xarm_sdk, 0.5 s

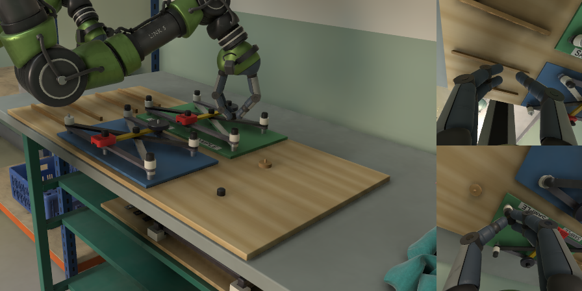R 565 -339 111, -1 2 -100, -58 82 2, 4, tips 0 -11 144, 12 11 146, -12 10 146. L 475 101 107, -1 -1 -100, 22 -98 0, 21, tips 0 20 145, 12 -19 146, -12 -18 146. Base. Camera -161 -1029 429, 65 66 -37, 72 -69 4
right.set_servo_cartesian([564.9, -338.8, 110.7, 179.0, 0.1, -144.7])
right.set_gripper_position(26)
right.move_thumb(0.0, -10.6, 144.3)
right.move_index(11.5, 10.7, 146.1)
right.move_middle(-11.5, 9.9, 145.9)
left.set_servo_cartesian([475.4, 101.1, 106.8, 179.8, 0.4, 12.6])
left.set_gripper_position(142)
left.move_thumb(0.0, 19.7, 145.0)
left.move_index(11.5, -18.6, 146.4)
left.move_middle(-11.5, -18.3, 146.4)
base.move(0.0, 0.0, 0.0)

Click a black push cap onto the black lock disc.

right.set_servo_cartesian([496.0, -209.1, 107.1, 176.9, 0.1, -130.9])
right.set_gripper_position(0)
right.move_thumb(0.0, 2.7, 138.0)
right.move_index(11.5, -0.2, 141.3)
right.move_middle(-11.5, 0.3, 142.1)
left.set_servo_cartesian([475.1, 111.5, 106.3, 180.2, 0.2, 14.5])
left.move_thumb(0.0, 19.3, 145.0)
left.move_index(11.5, -18.4, 146.4)
left.move_middle(-11.5, -18.4, 146.3)
